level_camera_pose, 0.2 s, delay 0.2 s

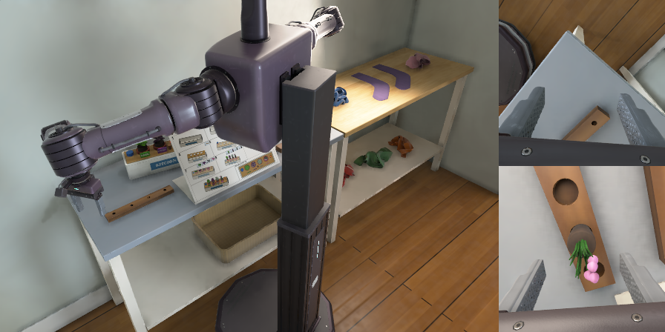R 85 850 1613, 0 100 -1, 40 -1 -92, 76. L -542 828 917, 0 100 0, -96 0 29, 75. Base. Camera 985, -2 59 81, 100 4 0
R521712653500600499540499408076 L364707479500600500404500529075 B500500500

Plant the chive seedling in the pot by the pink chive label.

R521727653500600499540499408076
